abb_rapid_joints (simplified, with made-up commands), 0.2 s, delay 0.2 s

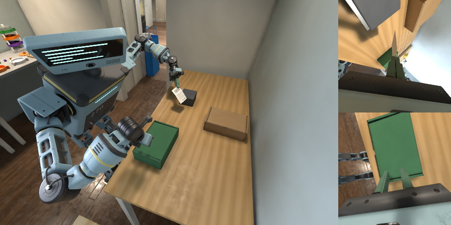R joints 100 38 -56 112 -88 92 -21, 471 -103 150, -2 41 -91, 100 2 -1, 30. L joints 78 109 -60 118 -25 40 35, 426 399 171, 51 -68 -53, 59 -17 79, 0. Torso joints 346. Base. Camera 778 -484 780, -32 67 -67, 90 43 1
T_ROB_R: MoveAbsJ [100.4,37.9,-56.0,112.2,-88.4,92.5,-21.2], v10, fine, tool0;
T_ROB_R: g_MoveTo 30.0;
T_ROB_L: MoveAbsJ [78.5,108.6,-60.5,118.5,-24.7,40.0,34.9], v10, fine, tool0;
T_ROB_L: g_MoveTo 0.1;
Set_torso [345.6];
Set_base [0.0,0.0,0.0];

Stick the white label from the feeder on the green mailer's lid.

T_ROB_R: MoveAbsJ [100.4,37.9,-56.0,112.2,-88.4,92.4,-21.2], v10, fine, tool0;
T_ROB_L: MoveAbsJ [75.9,83.3,-40.9,114.7,-48.2,61.7,55.7], v600, fine, tool0;
T_ROB_L: g_MoveTo 0.0;
Set_base [0.0,0.1,0.0];
